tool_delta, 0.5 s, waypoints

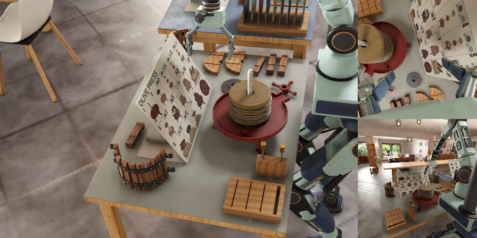R 17 1047 1406, -8 96 -27, -96 0 27, 138. Base. Camera 1274, -6 69 72, 100 9 0

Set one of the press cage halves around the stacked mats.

R461523449500500500460 B500500500
